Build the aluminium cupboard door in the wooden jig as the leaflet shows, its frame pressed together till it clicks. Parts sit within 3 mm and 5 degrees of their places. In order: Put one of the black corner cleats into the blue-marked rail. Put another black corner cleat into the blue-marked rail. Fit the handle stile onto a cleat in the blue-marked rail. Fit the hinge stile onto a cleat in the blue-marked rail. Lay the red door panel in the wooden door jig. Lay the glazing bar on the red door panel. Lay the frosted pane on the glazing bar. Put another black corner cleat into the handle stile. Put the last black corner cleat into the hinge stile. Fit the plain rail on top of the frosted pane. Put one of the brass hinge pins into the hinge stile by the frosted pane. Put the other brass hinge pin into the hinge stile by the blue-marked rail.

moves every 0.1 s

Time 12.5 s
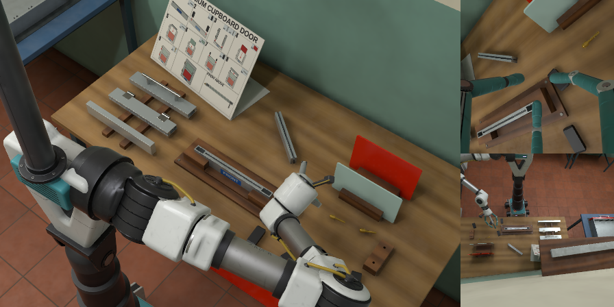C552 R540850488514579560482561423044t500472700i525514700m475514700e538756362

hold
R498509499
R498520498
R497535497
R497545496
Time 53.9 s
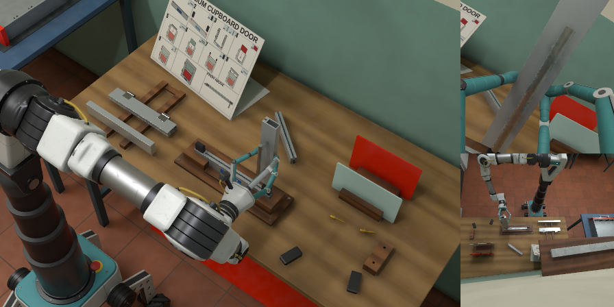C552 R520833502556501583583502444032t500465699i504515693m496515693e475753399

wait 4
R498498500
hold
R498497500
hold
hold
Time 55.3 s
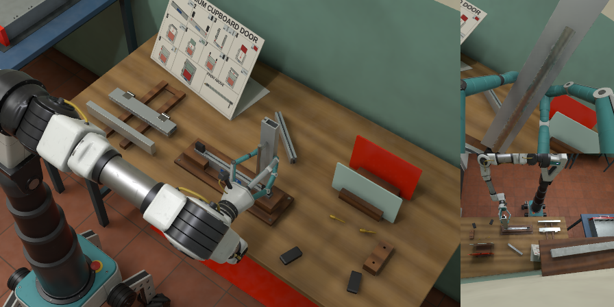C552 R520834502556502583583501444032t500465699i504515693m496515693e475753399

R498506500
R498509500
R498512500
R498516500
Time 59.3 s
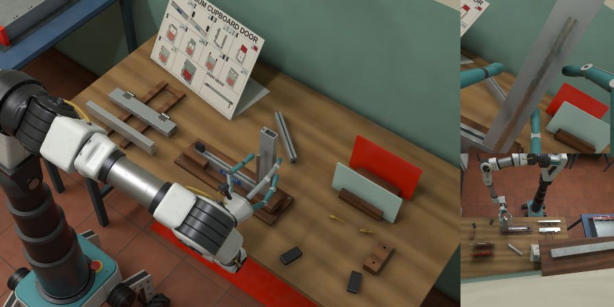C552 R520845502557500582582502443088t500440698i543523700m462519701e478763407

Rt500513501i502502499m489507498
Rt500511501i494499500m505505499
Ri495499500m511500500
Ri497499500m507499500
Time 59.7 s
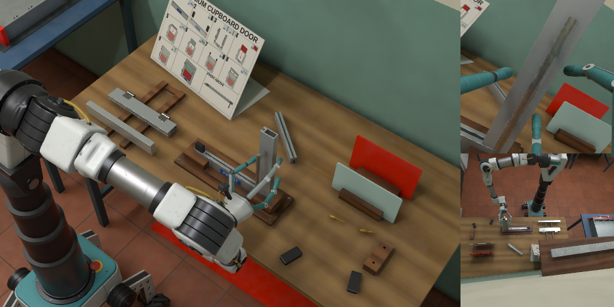C552 R520845502557500582582502443086t500454699i544525700m455525700e478763407

hold
hold
Rt500499500
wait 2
R497499496t500501500i498499500m502499500
R494499492t500508499i490495499m510495499
R487499483t500501500i498499500m502499500
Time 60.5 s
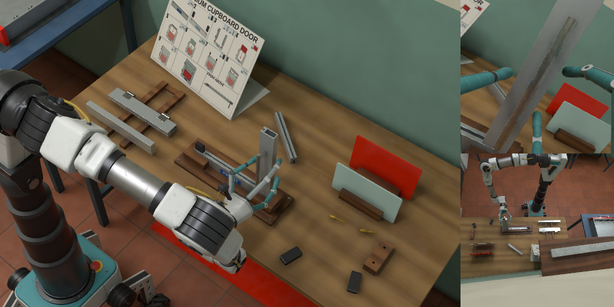C552 R520845502557500582582502443078t500455699i540523699m460523699e478763406

R481499473
R472499460
R468498453
R473498461t500499500
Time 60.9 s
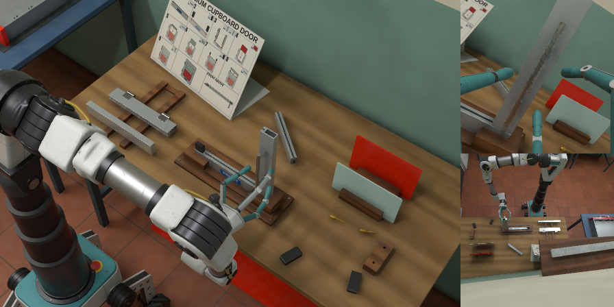C552 R513845492557500582582502443079t500454699i540523700m460523700e476760403

hold
hold
hold
hold
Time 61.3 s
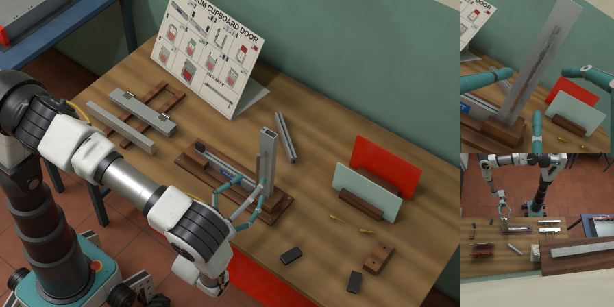C552 R509845486557500582582502443080t500454699i540523699m460523700e475759401

hold
B499501500
R499499500 B492505500
B479513500
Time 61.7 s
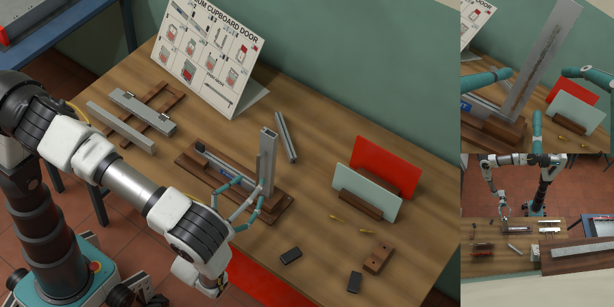C552 R507846485557500582582502443080t500454699i540523699m460523700e474759401

B466521500
B457527500
R495496501500500499500 B455528500
B458526501
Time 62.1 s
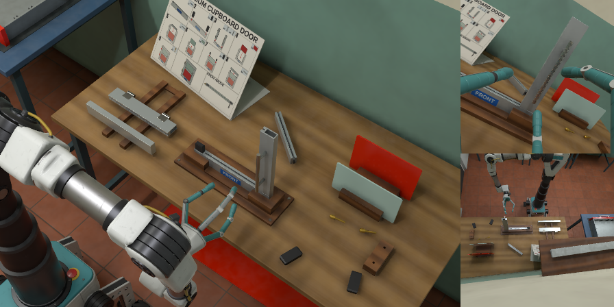C552 R489845479557500582582501443080t500454699i540523699m460523700e456759394

B468519500
B482510500
hold
hold
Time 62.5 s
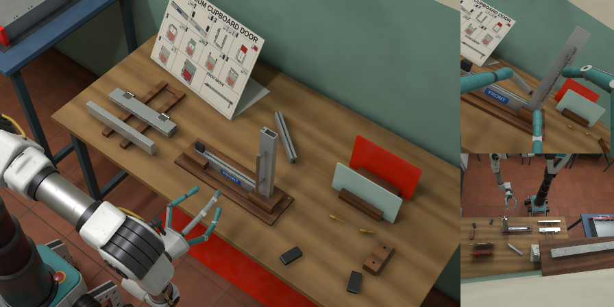C552 R480845476557500582582501443080t500454699i540523699m460523700e446760391

hold
hold
hold
hold
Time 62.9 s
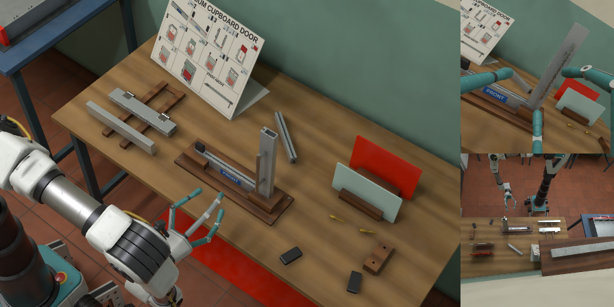C552 R481845475557500582582502443080t500454699i540523699m460523700e447760391

hold
hold
hold
hold
R491498505
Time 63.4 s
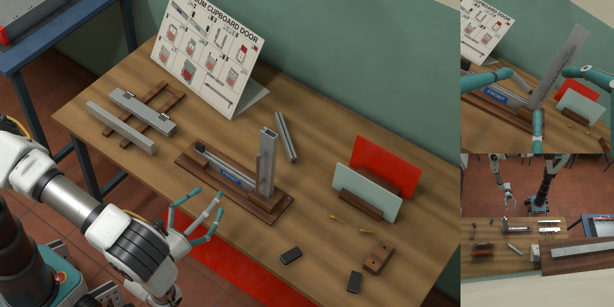C552 R480845476557500582582501443080t500454699i540523699m460523700e447759391

R483498513
R478498534
R477498555
R477498571
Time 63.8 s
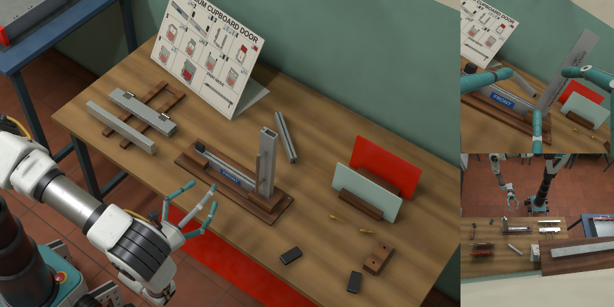C552 R476845481557500582582501443080t500454699i540523699m460523700e448762393

R478498578
R477498580500500502500
R475498581499500505500e508528533
R473497581498500512500e509521533
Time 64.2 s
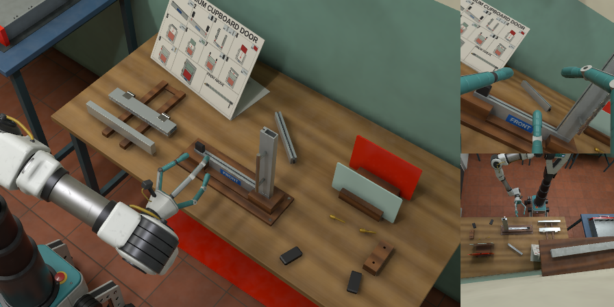C552 R471845504557500582582502443080t500454699i540523699m460523700e450772402

R471495580496501519500
R469495579494502527500
R466494578493503532500
R465495575493505535500
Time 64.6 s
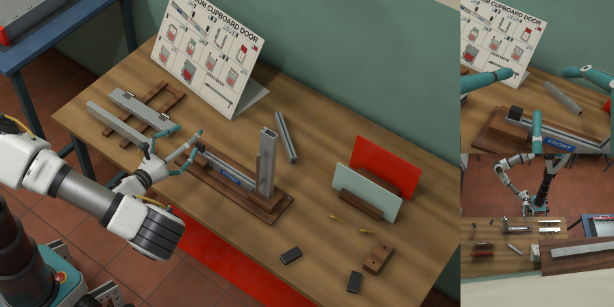C552 R462846532557518580578519440080t500454699i540523699m460523700e453777412

R464495572493507536500e507514545
R463496566492509537500e507513551
R463497561491511537500
R463498556490513536500
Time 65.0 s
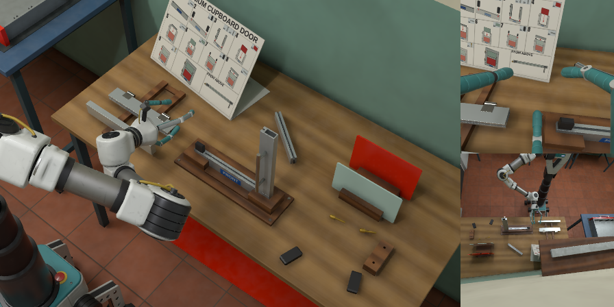C552 R454846551553540575563540434080t500454699i540523699m460523700e455782428

R464499551489515535500
R464500547489517534500
R465500544488518533500
R465501541487520532500
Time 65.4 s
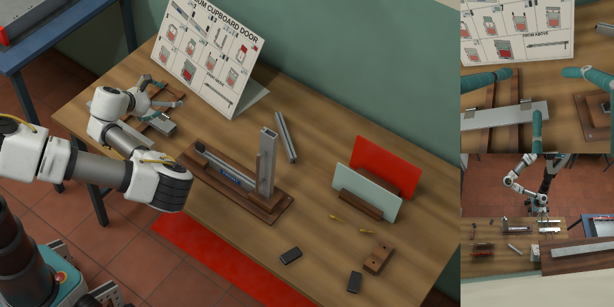C552 R442848569542568560530552420080t500454699i540523699m460523700e456785448

R466502538486521531500
R466504534485523530500
R466505531485524528500
R467507528484525526500
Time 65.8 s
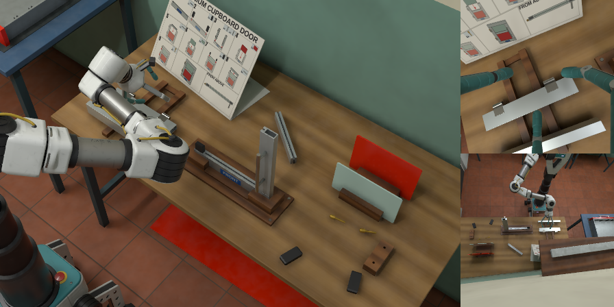C552 R434850578531584544498547412080t500454699i540523699m460523700e452786468

R468509525483526525500
R471511522482526523500
R473514518481527521500
R478517514482525518500
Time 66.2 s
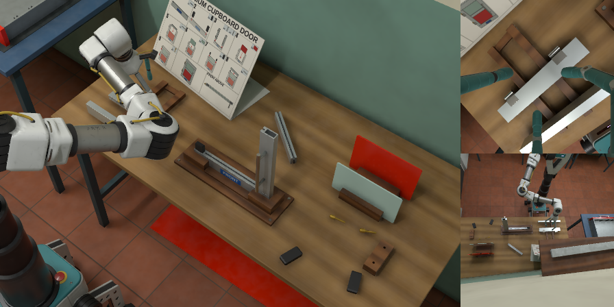C552 R424854585515596522463526411080t500454699i540523699m460523700e445787486

R483518510484522515500
R489516506487516511500
R493513503491512507500
R496509501
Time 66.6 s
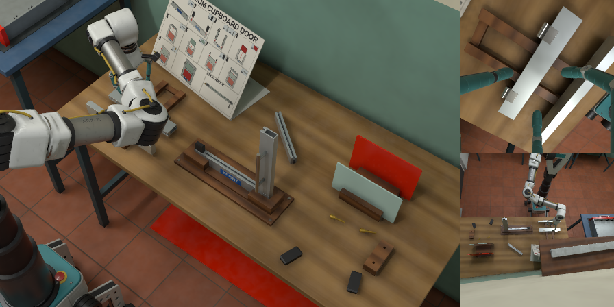C552 R418860587502600503441504419080t500454699i540523699m460523700e438788496

hold
R498501500
hold
R498499500500500500500
hold
R499502500
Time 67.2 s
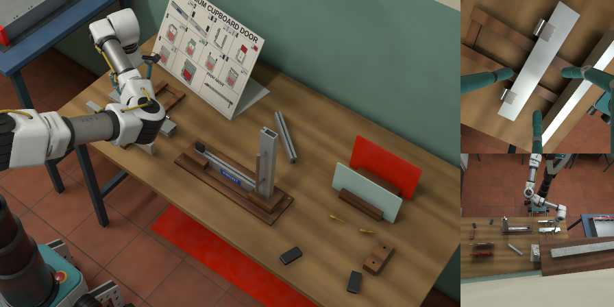C552 R418862587500600500438500422080t500454699i540523699m460523700e437788497

R499515500499500500500
R499530500499500501500
R498542500
R499545500
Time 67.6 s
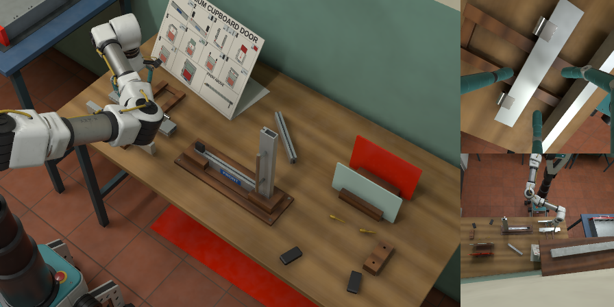C552 R418869587499600499438499422080t500454699i540523699m460523700e435791497

R498540500
R498534500
R498525500500500499500
R499518499
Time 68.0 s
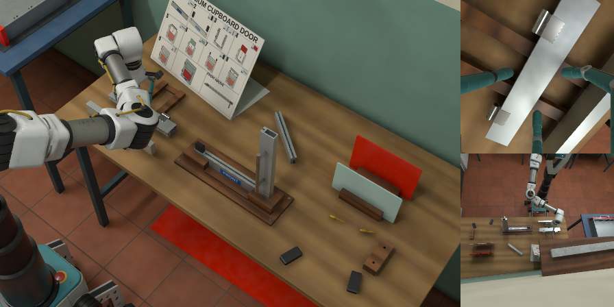C552 R417881587499600499438498422080t500454699i540523699m460523700e431795498

hold
hold
hold
hold
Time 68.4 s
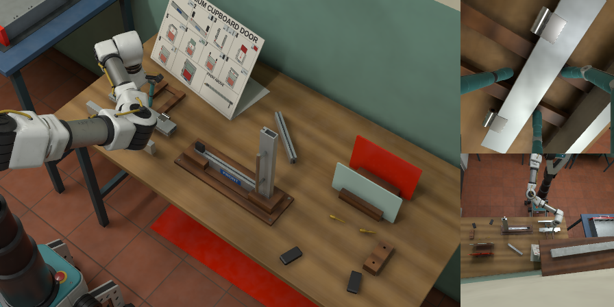C552 R417884587499600499438499422080t500454699i540523699m460523700e430796498

hold
Rt500506500i495497500m505497500
Rt500511500i490495500m510494500
Rt500512500i490494500m510494500
Rt500512500i490494500m511494500
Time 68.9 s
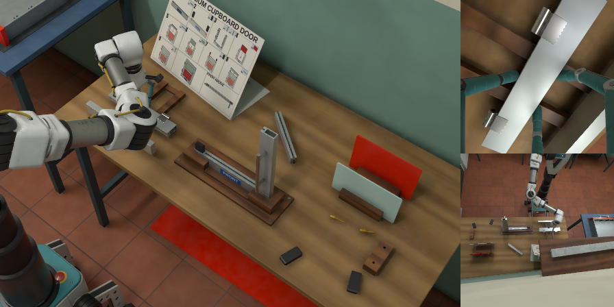C552 R417884587499600499438499422060t500463700i531518700m469518700e430796498

Rt500499500i490494500m511494500
Rt500509498i490493497m510493497
Rt500530491i467479487m533479487
Rt500550481i449469471m551469471
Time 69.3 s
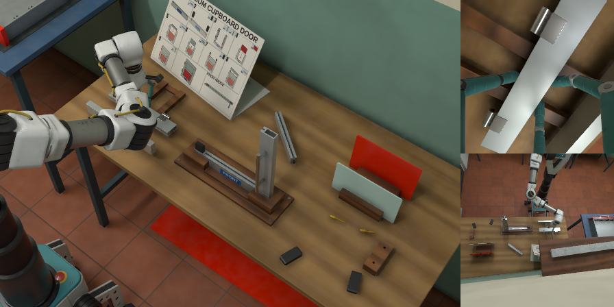C552 R417884587499600499438499422040t500464699i515516696m486516697e430796498

Rt500555478i447466467m552465467
Rt500559475i459463471m540463471
Ri466462475m533462475
Rt500558476i468462475m532462475
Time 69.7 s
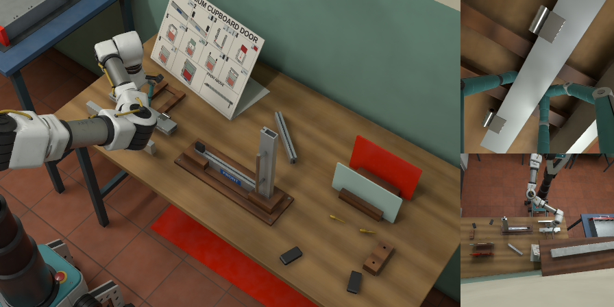C552 R417884587499600499438499422031t500463698i504514693m497514693e430796498

Ri469463476m531463476
hold
Ri470464477m529464477
R499497500
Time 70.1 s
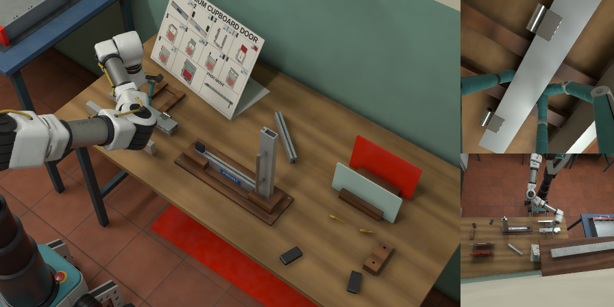C552 R417884587499600499438499422030t500460698i504511693m497511693e430796498

R499494500i471464478m527464478
R499489500i473465478
R499482499
R499474499i463471472m538471472
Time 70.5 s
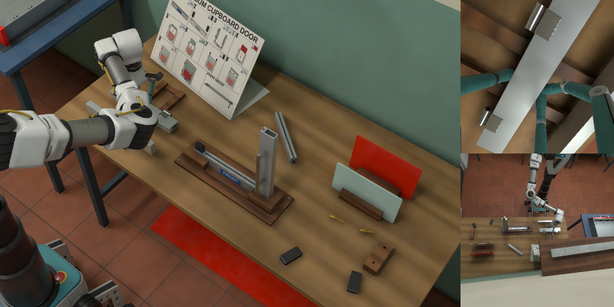C552 R417881587499600499438499422029t500458698i504509694m496509694e431795498

R498464499
R501456497503496498500
R505448492510488493500
R512446485515480488500
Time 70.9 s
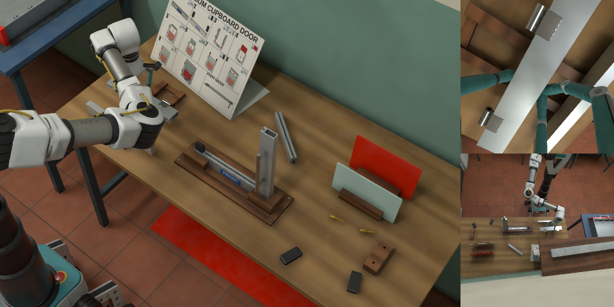C552 R419868586503600504443505418029t500459698i504510693m497510693e436792495

R518449477518475484500
R523454472519473481500
R527459468518473479500
R530463466517474478500
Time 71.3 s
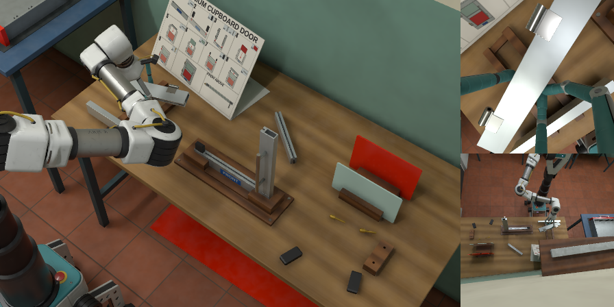C552 R426855581517596523467528410029t500459698i504510694m497510693e448787479

R532466464516475476500
R533468463515475475500
R535470462515476473500
R536471461514477471500
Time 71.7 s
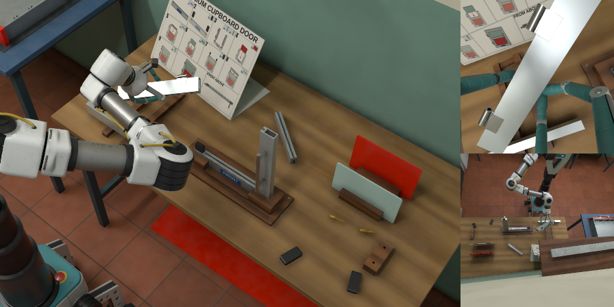C552 R438845571532583545501547412029t500459698i504510694m497510693e456783458

R536473461513479470500
R536474462512480469500
R537476462511481468500
R537478463510483466500
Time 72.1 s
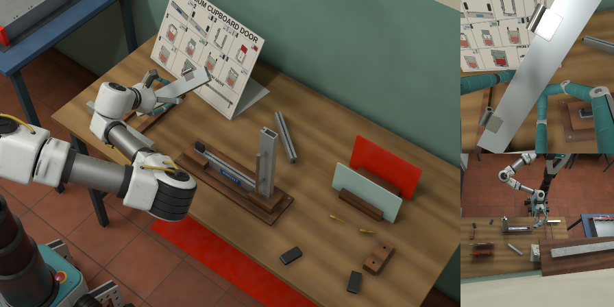C552 R452835559546561564540551423029t500459698i504511694m497511693e458778435

R537480463510484465500
R535483465509486464500
R534488466508488463500
R532493468508490463500
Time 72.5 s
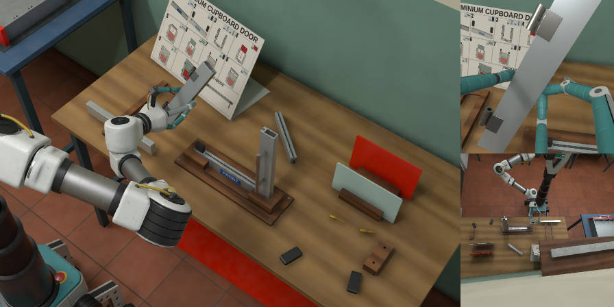C552 R464828548555536576567536435029t500459698i503510693m497511693e456773417

R530499470508491462500
R525506475507493464500
R518513480506495468500e497507499
R512518487505497474500
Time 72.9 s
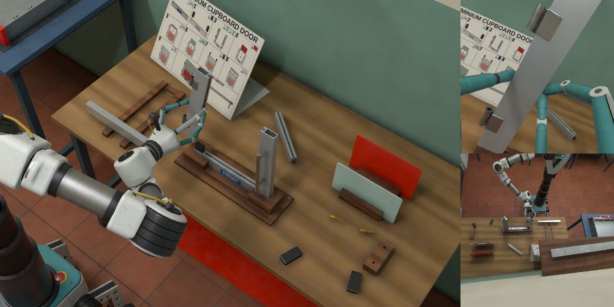C552 R472829541558510581580512441029t500459698i503510693m497510693e454773411

R506518493504498480500
R502515496503499487500
hold
R498503499
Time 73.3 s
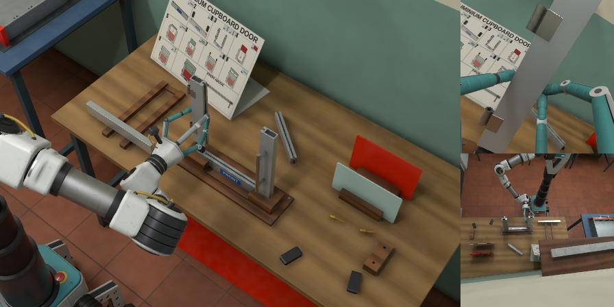C552 R474833539558499582582502442029t500459698i503510693m497510693e454777414

R498500500500500499500
hold
hold
hold
R498501500499501500500
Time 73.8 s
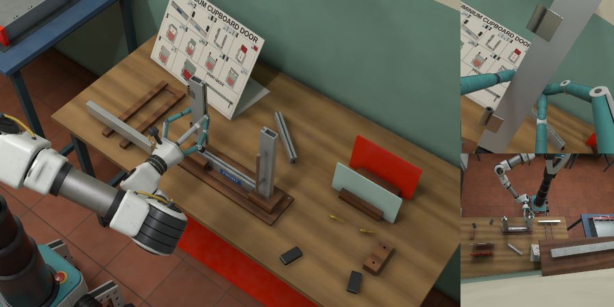C552 R473834539557499582582501443029t500459698i503510693m497510693e454778414

R497504501499501499500
R496507501
R497510500
R498513500
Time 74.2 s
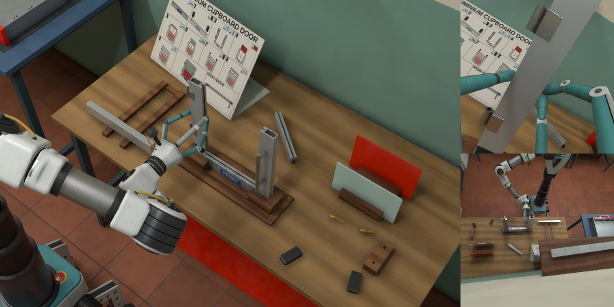C552 R473836540558500581581500442029t500459698i503510693m497510693e453779416

R498516500
R498517500
R498517500
R498516500
